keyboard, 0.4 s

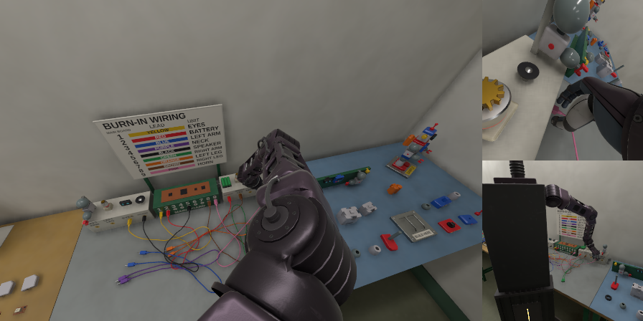R 101 735 489, -7 100 6, 99 6 11, 23, tips 12 21 104, 19 57 105, 5 57 105, -8 35 53, -18 33 49. Base. Head -60 46. Camera 793, 0 72 69, 100 0 0

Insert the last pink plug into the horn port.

> d16 r40 s56 x1 index 1 0 0 ring 0 0 1 little 0 0 1
